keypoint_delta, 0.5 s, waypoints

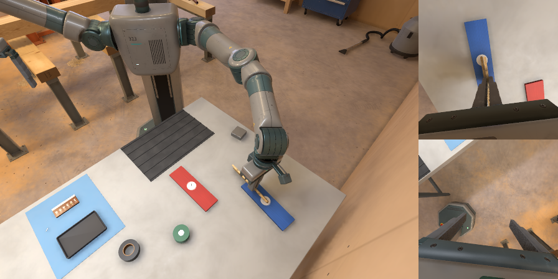R -724 520 690, 0 100 0, -100 0 -8, 128. L 152 716 379, -3 100 4, -80 0 -60, 6. Base. Camera 1608, 0 77 63, 100 0 0

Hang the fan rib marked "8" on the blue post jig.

R500500500500500500500500500 L508507506504500504497500498 B500500500
